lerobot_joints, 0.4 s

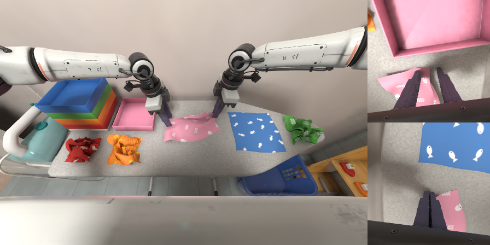R joints 104 31 -119 92 -74 64 -36, 495 -144 906, 0 9 -100, -100 0 0, 2. L joints 95 29 -107 94 -81 64 -28, 472 68 897, -1 -21 -98, 100 -1 0, 39. Torso joints 386. Base. Head 0 55. Camera 142 0 1345, 57 0 -82, 0 -100 0
{"right_j1.pos": 104.3, "right_j2.pos": 31.1, "right_j3.pos": -119.0, "right_j4.pos": 91.7, "right_j5.pos": -74.5, "right_j6.pos": 64.4, "right_j7.pos": -36.1, "right_grip.pos": 2, "left_j1.pos": 94.5, "left_j2.pos": 29.1, "left_j3.pos": -107.0, "left_j4.pos": 94.4, "left_j5.pos": -80.9, "left_j6.pos": 64.3, "left_j7.pos": -28.1, "left_grip.pos": 31, "t1.pos": 386.4, "forward.pos": 0.0, "left.pos": 0.0, "turn_left.pos": 0.0, "pan.pos": 0.0, "tilt.pos": 54.9}

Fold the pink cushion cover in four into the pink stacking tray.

{"right_j1.pos": 104.3, "right_j2.pos": 31.1, "right_j3.pos": -119.0, "right_j4.pos": 91.8, "right_j5.pos": -74.5, "right_j6.pos": 64.4, "right_j7.pos": -36.1, "right_grip.pos": 0, "left_j1.pos": 94.6, "left_j2.pos": 29.1, "left_j3.pos": -107.0, "left_j4.pos": 94.4, "left_j5.pos": -81.0, "left_j6.pos": 64.3, "left_j7.pos": -28.1, "left_grip.pos": 12, "t1.pos": 386.4, "forward.pos": -0.1, "left.pos": 0.1, "turn_left.pos": 0.0, "pan.pos": 0.0, "tilt.pos": 54.9}
